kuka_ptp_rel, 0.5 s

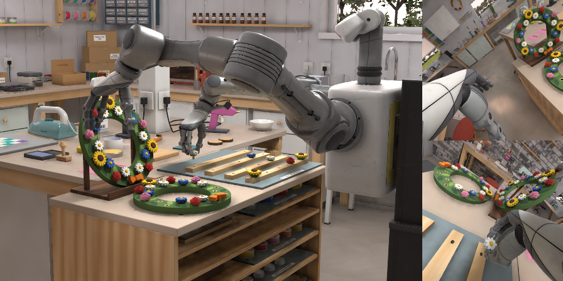R joints 76 48 -62 69 112 -68 -48, 758 -195 945, 0 0 -100, 19 98 0, 23, tips 15 31 134, 26 71 135, 7 70 135, -11 44 65. L joints 34 117 -23 120 100 -56 33, 523 497 1152, 0 0 -100, -100 0 0, 104, tips 9 10 133, 25 -112 135, 6 -113 135, -11 -113 131. Torso joints 666. Base. Camera -546 1704 1421, 53 -82 -19, -84 -54 1

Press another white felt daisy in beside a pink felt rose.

R: PTP_REL {A1 2.28, A2 -1.09, A3 -3.53, A4 13.97, A5 -4.93, A6 7.31, A7 15.68}
R: GRIP(8.4)
R: SET_thumb({thumb_x 0.0, thumb_y 2.0, thumb_z -0.4})
R: SET_middle({middle_x 0.1, middle_y -1.3, middle_z -0.3})
R: SET_ring({ring_x 0.0, ring_y 1.2, ring_z -3.0})
L: PTP_REL {A1 -0.19, A2 0.09, A3 -0.23, A4 0.22, A5 -0.23, A6 0.43, A7 0.16}
SET_torso({t1 2.4})
